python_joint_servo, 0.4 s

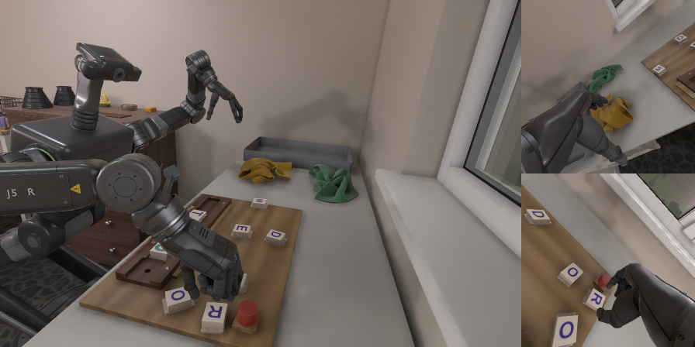R joints 144 60 -121 88 97 -56 17, 634 -358 74, 0 0 -100, 99 17 0, 26, tips 15 18 124, 15 75 126, 6 43 74, -10 41 66, -22 39 59. L joints 140 69 -66 114 96 -108 46, 427 317 242, 0 0 -100, -100 0 0, 96, tips 15 12 123, 21 -106 124, 4 -106 125, -13 -107 122, -28 -104 102. Torso joints 99. Base. Camera 757 -692 412, -16 93 -34, 98 19 6
right.servo_j([2.521, 1.044, -2.112, 1.545, 1.696, -0.981, 0.305])
right.gripper.move(0.026)
right.move_thumb(0.015, 0.018, 0.124)
right.move_index(0.015, 0.075, 0.126)
right.move_middle(0.006, 0.043, 0.074)
right.move_ring(-0.010, 0.041, 0.066)
right.move_little(-0.022, 0.039, 0.059)
left.servo_j([2.440, 1.204, -1.154, 1.989, 1.681, -1.890, 0.798])
left.gripper.move(0.096)
left.move_thumb(0.015, 0.012, 0.123)
left.move_index(0.021, -0.106, 0.124)
left.move_middle(0.004, -0.106, 0.125)
left.move_ring(-0.013, -0.107, 0.122)
left.move_little(-0.028, -0.104, 0.102)
torso.move(0.099)
base.move(0.000, 0.000, 0.000)

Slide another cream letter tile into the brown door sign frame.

right.servo_j([2.501, 1.042, -2.118, 1.541, 1.670, -0.961, 0.330])
right.move_thumb(0.014, 0.018, 0.124)
right.move_index(0.015, 0.075, 0.125)
right.move_ring(-0.010, 0.041, 0.065)
